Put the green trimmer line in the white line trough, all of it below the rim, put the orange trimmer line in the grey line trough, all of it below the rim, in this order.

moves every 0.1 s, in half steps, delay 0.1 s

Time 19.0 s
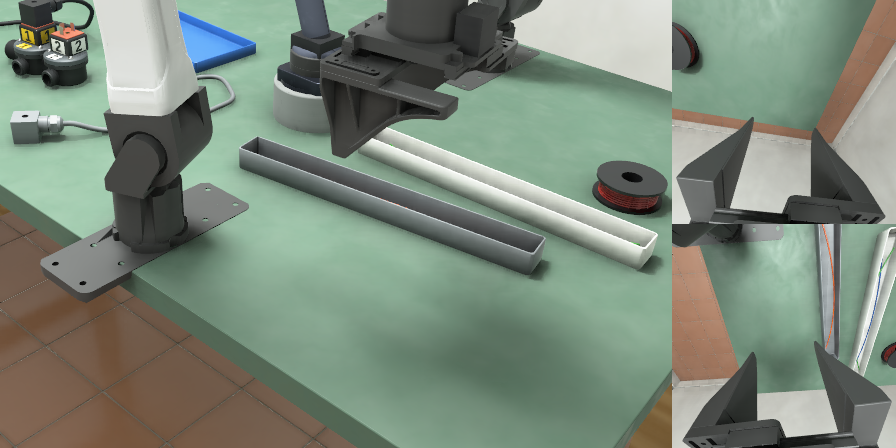C534 R510578401496600502555500584075 L625580472500600499564501577075

hold
hold
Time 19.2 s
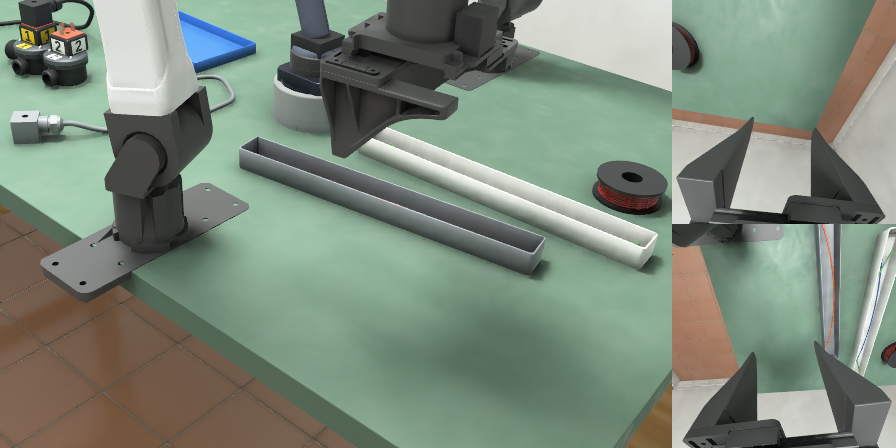C534 R510578401496600502555500584075 L625580472500600499564501577075

hold
hold
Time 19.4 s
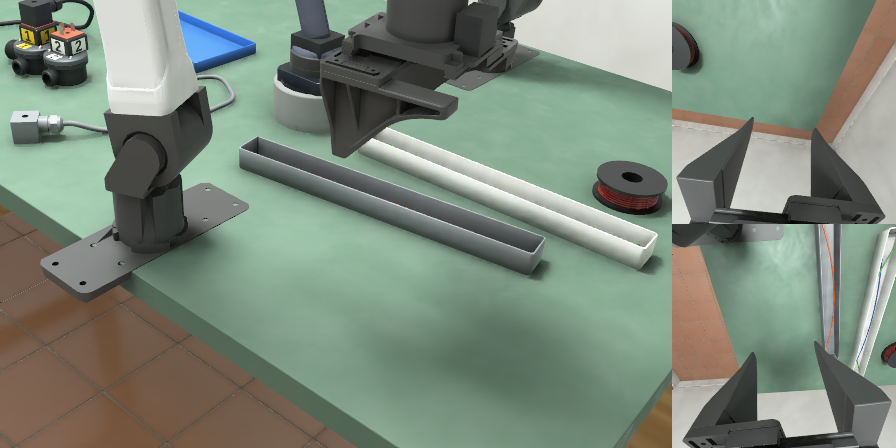C534 R510578401496600502555500584075 L625580472500600499564501577075

done
